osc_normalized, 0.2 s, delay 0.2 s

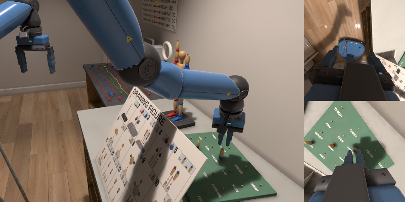R 361 -666 873, 25 -8 -96, -31 -95 0, 15. L 512 13 1061, 0 0 -100, 0 -100 0, 94. Base. Camera -329 -408 1325, 91 0 -41, 1 -100 3

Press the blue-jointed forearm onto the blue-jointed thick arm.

[-0.002, 0.005, -0.059, 0.000, 0.000, 0.000, 0.69, 0.000, 0.000, 0.000, 0.000, 0.000, 0.000, -1.00, 0.000, 0.000, 0.000]
